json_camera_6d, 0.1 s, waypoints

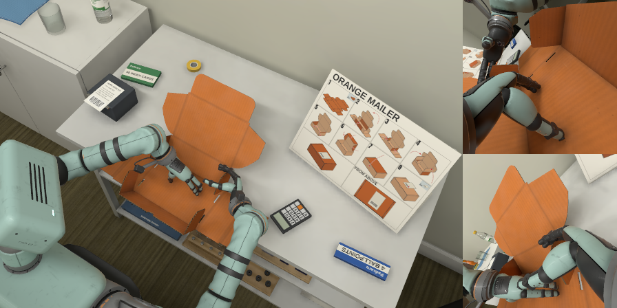R -49 59 1317, -85 -44 29, 48 -44 75, 71, tips 13 -2 105, 17 81 105, 6 82 105. L -145 99 1403, 2 56 83, -90 -36 26, 81, tips 13 8 104, 18 -86 105, 5 -87 105. Base. Camera 1989, 0 -55 -84
{"right": {"position": [-0.049, 0.059, 1.317], "rotation": [0.199, -0.783, -0.589, 0.484, -0.444, 0.754], "gripper": 0.071, "thumb": [0.013, -0.002, 0.105], "index": [0.017, 0.081, 0.105], "middle": [0.006, 0.082, 0.105]}, "left": {"position": [-0.145, 0.099, 1.403], "rotation": [-0.441, 0.751, -0.491, -0.897, -0.356, 0.262], "gripper": 0.081, "thumb": [0.013, 0.008, 0.104], "index": [0.018, -0.086, 0.105], "middle": [0.005, -0.087, 0.105]}, "base": [0.000, 0.000, 0.000]}

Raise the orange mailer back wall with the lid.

{"right": {"position": [-0.081, 0.106, 1.305], "rotation": [0.127, -0.706, -0.697, 0.510, -0.556, 0.656], "gripper": 0.069, "thumb": [0.013, -0.003, 0.105], "index": [0.017, 0.081, 0.106], "middle": [0.000, 0.076, 0.106]}, "left": {"position": [-0.145, 0.102, 1.411], "rotation": [-0.437, 0.750, -0.496, -0.900, -0.367, 0.237], "gripper": 0.081, "thumb": [0.013, 0.006, 0.104], "index": [0.018, -0.086, 0.105], "middle": [0.001, -0.087, 0.107]}, "base": [0.000, 0.000, 0.000]}
